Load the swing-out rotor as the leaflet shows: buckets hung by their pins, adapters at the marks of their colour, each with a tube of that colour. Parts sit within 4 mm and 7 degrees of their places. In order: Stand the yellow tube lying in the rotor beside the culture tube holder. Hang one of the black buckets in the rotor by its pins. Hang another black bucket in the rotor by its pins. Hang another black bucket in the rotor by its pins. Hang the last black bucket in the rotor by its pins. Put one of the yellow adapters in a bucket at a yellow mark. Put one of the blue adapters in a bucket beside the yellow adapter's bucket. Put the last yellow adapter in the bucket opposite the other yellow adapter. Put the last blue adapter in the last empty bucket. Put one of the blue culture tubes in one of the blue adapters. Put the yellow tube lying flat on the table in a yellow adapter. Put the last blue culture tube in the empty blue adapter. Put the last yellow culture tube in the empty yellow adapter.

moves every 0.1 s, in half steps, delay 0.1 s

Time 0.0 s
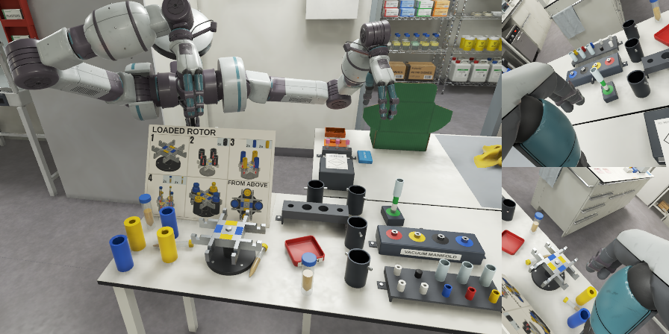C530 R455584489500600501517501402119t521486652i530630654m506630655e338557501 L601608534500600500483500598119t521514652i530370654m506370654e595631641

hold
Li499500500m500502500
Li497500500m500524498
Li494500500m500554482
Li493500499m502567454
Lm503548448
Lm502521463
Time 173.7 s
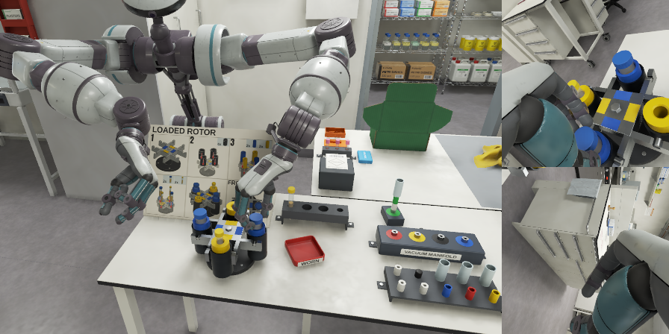C530 R418617402452553430583501444016t522533653i523584655m509554593e326552506 L495639427498600500579502561036t521471653i530414655m506414655e563553538

L500496500t501500500m500499500
L500480500t500501500i500498500m500498500
L500462500
L500448500
L500448500
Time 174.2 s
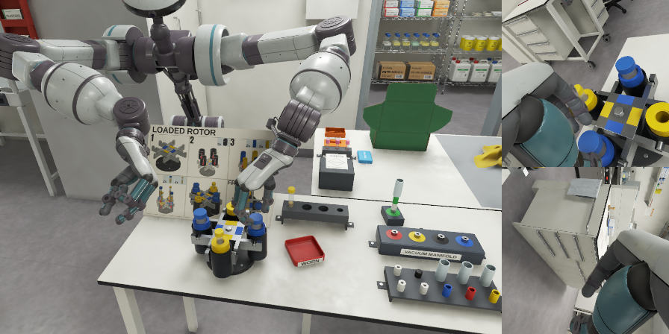C530 R418617402452553430583501444016t522533653i523584655m509554593e325552506 L495634427498600500579502561040t521472653i530411655m506411655e563552539

L500458500
L500470500
L500484500
hold
hold
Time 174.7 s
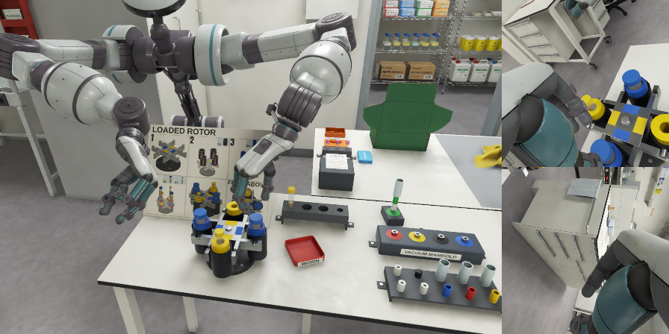C530 R418617402452553430583501444016t522533653i523584655m509554593e325552506 L495626427498600500579502561041t521472653i530411655m506411655e563549540

hold
Lt500502500i499498500m500501499
Lt500510502i498488502m501511493
Lt500523502i495478502m502529472
Lt500534500i493467499m502530455
Lt501527498i497472497m499519455
Lt500520496i498479495m499509470
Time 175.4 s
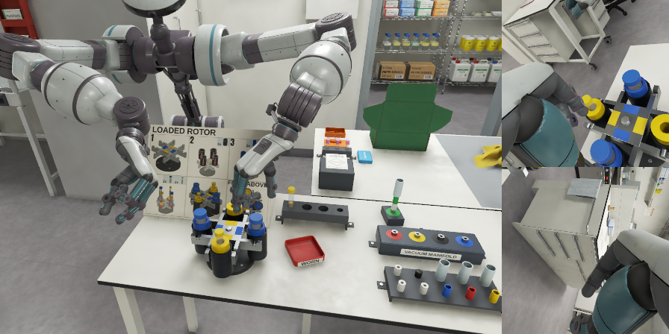C530 R418617402452553430583501444016t522533653i523584655m509554593e326552506 L495626427498600500579501561068t521500655i526383657m507441618e563549540

Li497493497m501503488
Lm501502492
Lm501500494
hold
L502500501t500493502i499509502
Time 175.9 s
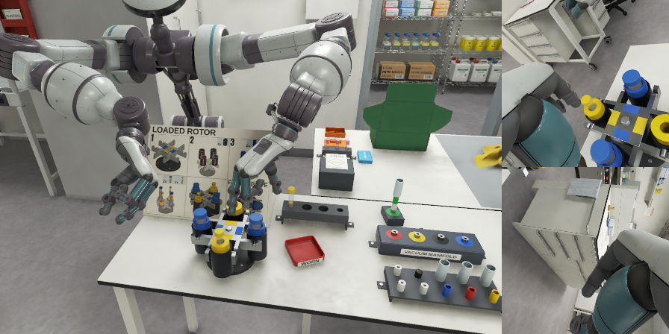C530 R418617402452553430583501444016t522533653i523584655m509554593e326552506 L495626427498600500579502561085t521514652i522371653m508446594e563549540

L514506518t500489502i499512502
L531512539t500487502i499514502
L548518562500498500500t500488500i500512500
L559520575500496500500t500490500i500511500
L564524584t500491500i500511500
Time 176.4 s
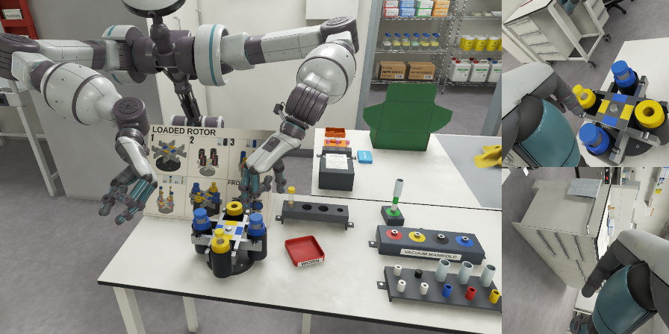C530 R418617402452553430583501444016t522533653i523584655m509554593e325552506 L502628436498600500579502561061t521498654i521389655m508445593e568552548

L564524584501498498500t500491500i500510500
L564524584501498498500t500490500i500511500
L561524582501496498500t500491500i500511500
L556524575t500491500i501511500
L549520565t500491500i501511500
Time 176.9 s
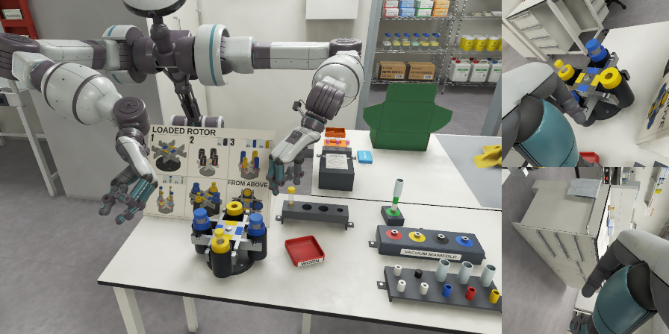C530 R418617402452553430583501444016t522533653i523584655m509554593e325552506 L518634457499600499577502564039t521485654i521405655m508446593e581573573

L536514548504500498500t500490500i500505500
L524508531t500490500i500504500
L513504515t500500499i500502500
Lt501496499i501509499m500500498
Lt500498500i500501500m500500501
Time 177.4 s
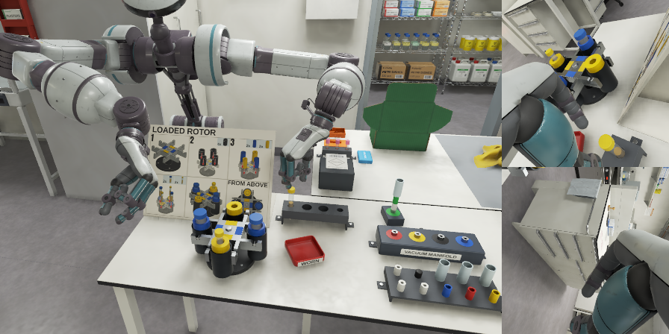C530 R418617402452553430583501444016t522533653i523584655m509554593e325552506 L525637466499600500577500564024t521474653i522414655m508446593e582588586

L500500500500498500500t500496500m500500501
L500500500t500499500i500499500m500500501
Lt501495499i501506499m500500498
L500500500t500498500i500499500m500500499
L491512508m500500501
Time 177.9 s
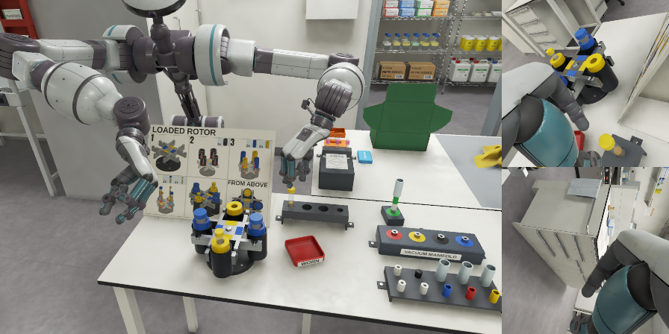C530 R418617402452553430583501444016t522533653i523584655m509554593e326552506 L525637466499600500576500565016t522469653i523419654m508446592e582588586

L483526515500502500500m500500501
L485534513
L492534507
L499530502
L500520500
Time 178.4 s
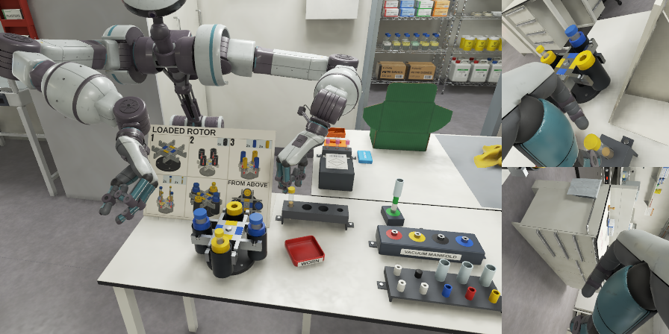C530 R418617402452553430583501444016t522533653i523584655m509554593e326552506 L522644469500600500577500564018t522469653i523415655m508446593e582590588

L500510500
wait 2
Lt500499500i500501500
Lt500495500i500504500
hold
Lt499496500i500504500
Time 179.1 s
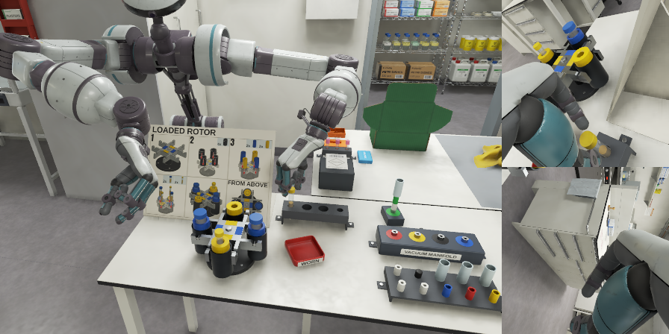C530 R418617402452553430583501444016t522533653i523584655m509554593e326552506 L522646468499600500577500564017t522468653i523416655m508446593e582590588

Lt500496500i501504500
Li501504500
Lt500496500i500504500
Lt500496500i500504500
Lt500499500i500502500
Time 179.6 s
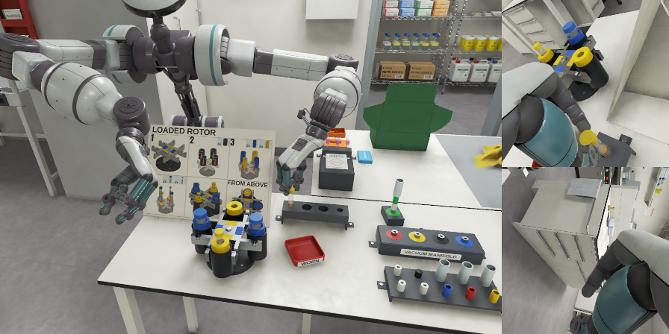C530 R418617402452553430583501444016t522533653i523584655m509554593e326552506 L522645468499600500577500564008t522462653i523422655m508446593e582590588

Lt500494498i501507498m500500498
Lt501489496i502512496m500501496
Lt501486496i502513496
Lt501485496i502514496m500500496
Lm500500496
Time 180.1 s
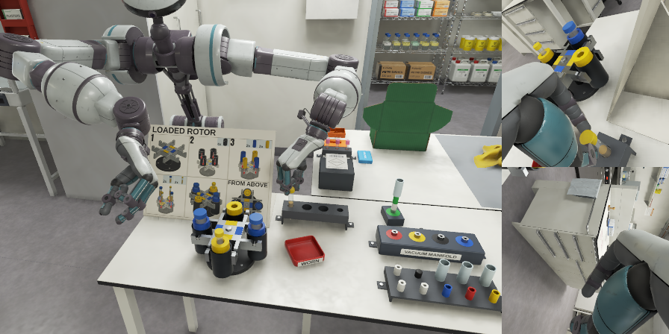C530 R418617402452553430583501444016t522533653i523584655m509554593e325552506 L522646468499600500577500564005t521460653i524424654m509447589e582590588

Lm500500496
Lt502486496m500500496
hold
L500496500m500500496
L500474500
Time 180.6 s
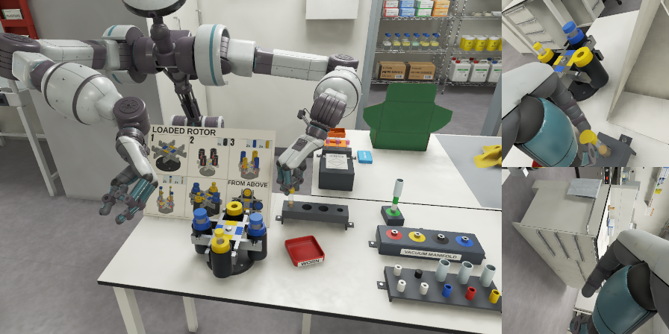C530 R418617402452553430583501444016t522533653i523584655m509554593e325552506 L522646468499600500577500564005t521460653i524424655m509446583e582590588

L500444500m500499497
L500414500
L498396499
L497386498t502485496i502515495m500499498
L489386494
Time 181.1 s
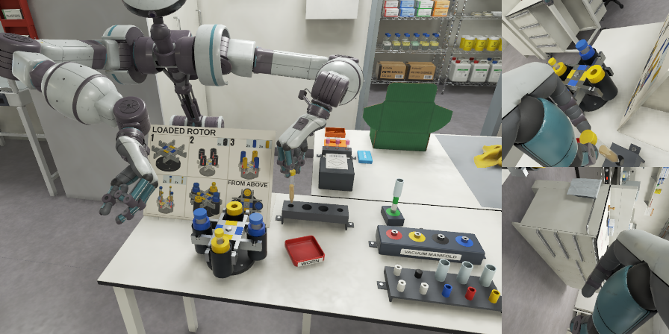C530 R418617402452553430583501444016t522533653i523584655m509554593e326552506 L522627468500600500577501564005t521460653i524424655m509445580e582590587

L463412482501506498500
L433444466501510498500
L410476454500510500500
L399492448500508500500
L396500445500510500500e469404416
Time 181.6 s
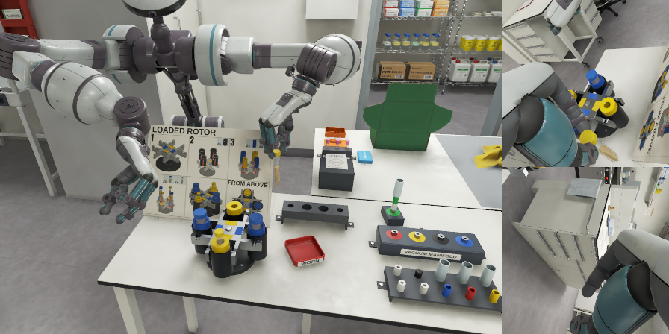C530 R418617402452553430583501444016t522533653i523584655m509554593e326552506 L508611461500600500581500559005t521460653i524424655m509444578e581573575

L396502448499510502500e462414415
L405504453499508502500e461430425
L419500458497506500500
L437502470497506500500
L456502479
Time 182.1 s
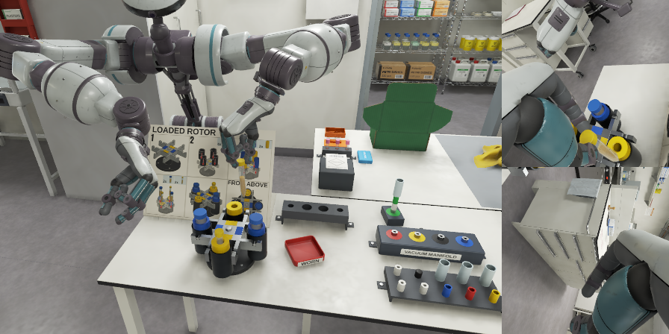C530 R418617402452553430583501444016t522533653i523584655m509554593e326552506 L484611449501600501585499553005t521460653i524424655m509444578e571551555

L479502489499502502500
hold
hold
L502500501499500502500
hold
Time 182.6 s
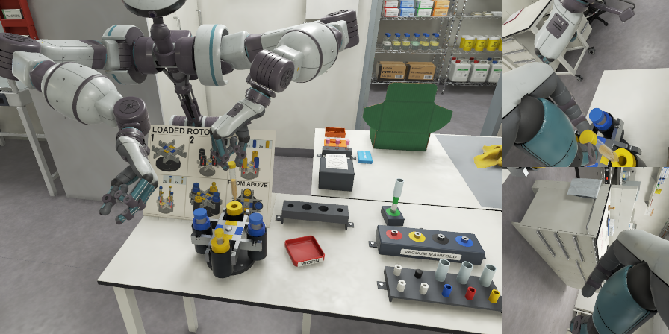C530 R418617402452553430583501444016t522533653i523584655m509554593e326552506 L480611448501600500585499552005t521460653i524424655m509444578e568547550

L500510503496500505500
L502520504494500508500
L505526504495500506500
L503524502
L500528500
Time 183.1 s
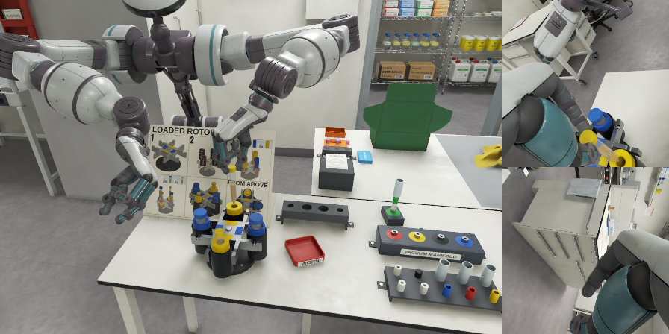C530 R418617402452553430583501444016t522533653i523584655m509554593e325552506 L481615448496600497585505552005t521460653i524424655m509444578e570551552

L497534500
L498540499
L500544500
L501548498
L500550500
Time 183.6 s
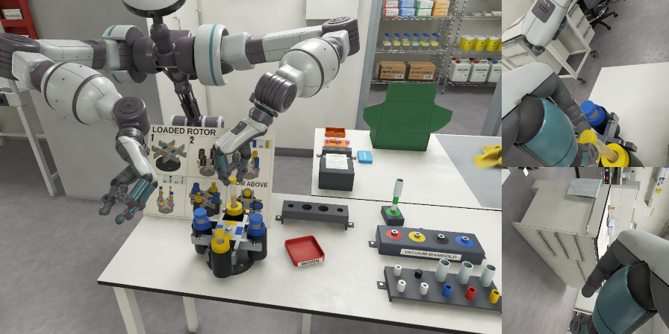C530 R418617402452553430583501444016t522533653i523584655m509554593e325552506 L480624448496600497585505552005t521460653i524424655m509444578e570552551

L500550500
L500548500
L500540500
L500528500
L502516501
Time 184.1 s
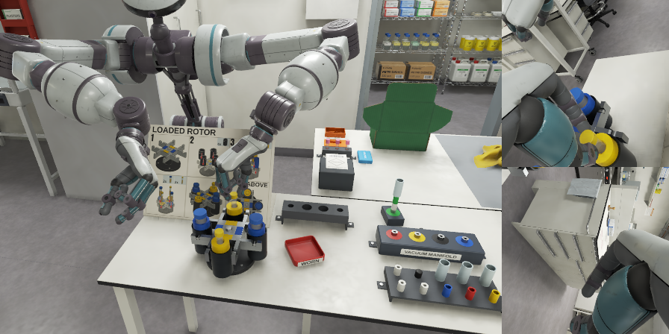C530 R418617402452553430583501444016t522533653i523584655m509554593e326552506 L480636448496600497585505552005t521460653i524424655m509444578e570555549

hold
L500500500
hold
Lt502488497i502512497
Lt501495499i501505499
Lt500501500i500499500
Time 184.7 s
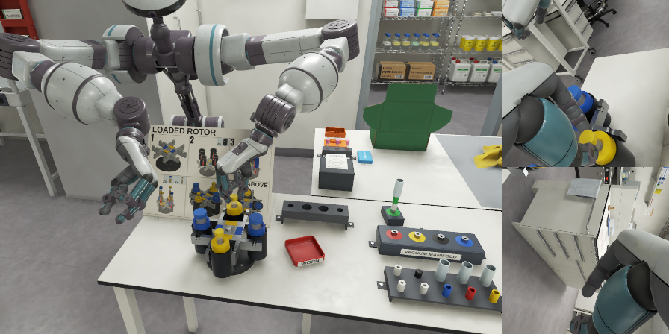C530 R418617402452553430583501444016t522533653i523584655m509554593e326552506 L480637448496600497585505552006t521460653i524424655m509444578e569555549

hold
Lt500501500
Li500499500
Lt500502500i499498500
Lt500503500i499497500
Lt500502500i500499500
Lt500502500m500501506
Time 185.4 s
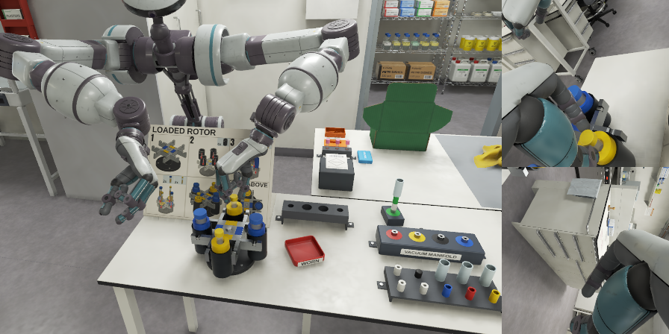C530 R418617402452553430583501444016t522533653i523584655m509554593e326552506 L480637448496600497585505552012t521464653i523419655m509444578e569555549

L500496500i500499500m500501507
L502474501t500504500i499496500m500499508
L503444502t501507500i499492500m500500505
L510414507t501508500i499493500m500499505
L516398515m500500503
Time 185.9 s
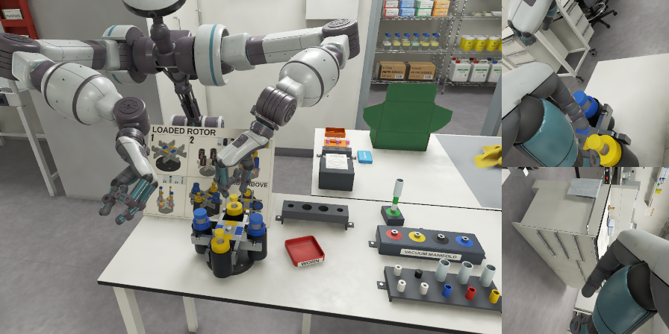C530 R418617402452553430583501444016t522533653i523584655m509554593e325552506 L481627448496600497585505552022t521471653i522413655m509445588e571554552

L534400528m500500503
L550416543502500501500
L569448558m500500502
L582478568m500500502
L580496566
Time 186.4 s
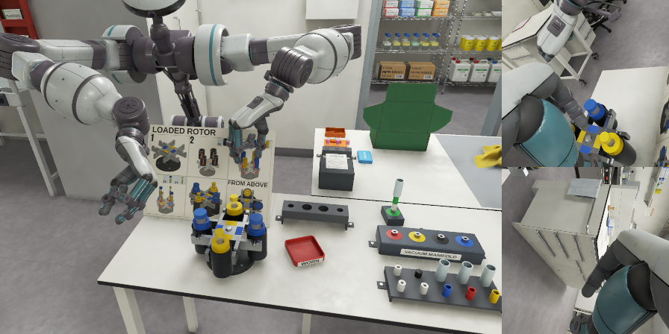C530 R418617402452553430583501444016t522533653i523584655m509554593e325552506 L493609458496600496585505552025t522473653i522411655m509445591e577559564

L569502558m500501501
L550502543
L534502528
L516502515
L506502505
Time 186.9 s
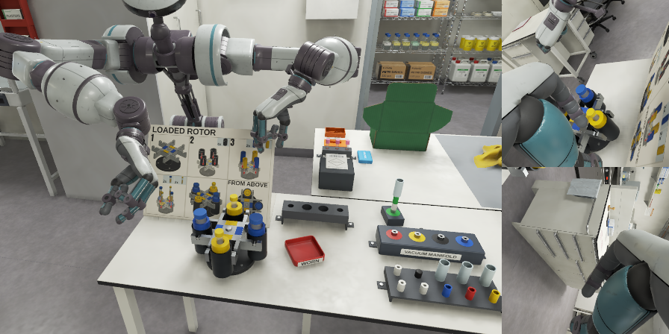C530 R418617402452553430583501444016t522533653i523584655m509554593e325552506 L507609470496600496585506552025t522474653i522411655m509446593e582579580

hold
hold
hold
hold
hold
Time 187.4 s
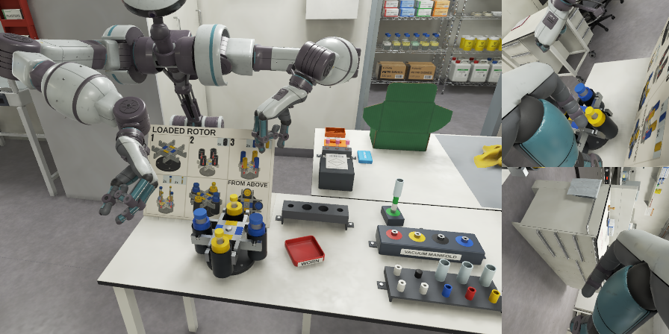C530 R418617402452553430583501444016t522533653i523584655m509554593e325552506 L507609470496600497585505552025t522474653i522411655m509446593e582580580

hold
hold
hold
hold
hold
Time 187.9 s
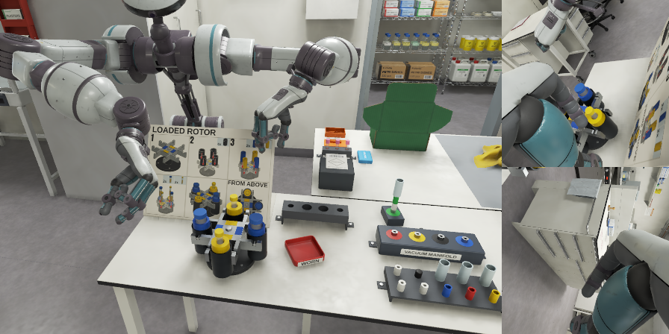C530 R418617402452553430583501444016t522533653i523584655m509554593e326552506 L507609470496600497585505552025t522474653i522411655m509446593e582580580

done
